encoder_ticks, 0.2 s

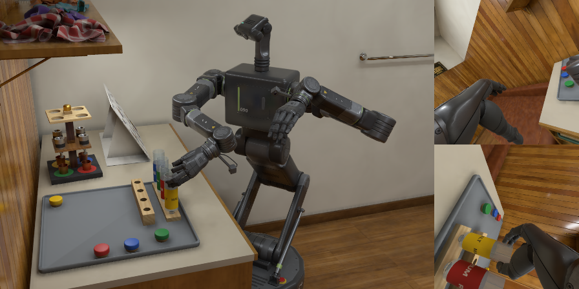R joints 90 -6 -94 58 25 -93 28, 645 -18 973, 25 -80 -54, 95 30 0, 39, tips 15 19 124, 24 73 125, 6 73 125, -10 40 60, -21 39 55. L joints 76 70 -45 128 49 -76 53, 498 290 1135, 50 0 -87, -87 0 -50, 96, tips 15 12 123, 21 -106 124, 4 -106 125, -13 -107 122, -28 -104 102. Torso joints 265. Base. Camera 1766 796 1665, -80 -46 -38, -50 86 1
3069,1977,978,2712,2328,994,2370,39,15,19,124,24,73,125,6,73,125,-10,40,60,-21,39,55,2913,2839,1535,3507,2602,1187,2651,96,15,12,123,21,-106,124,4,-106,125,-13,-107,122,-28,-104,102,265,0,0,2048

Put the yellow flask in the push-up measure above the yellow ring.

3074,1977,981,2713,2330,991,2366,24,16,41,119,22,62,123,6,61,122,-10,41,58,-21,39,53,2913,2839,1535,3507,2602,1187,2651,96,15,12,123,21,-106,124,4,-106,125,-13,-107,122,-28,-104,102,265,0,0,2048
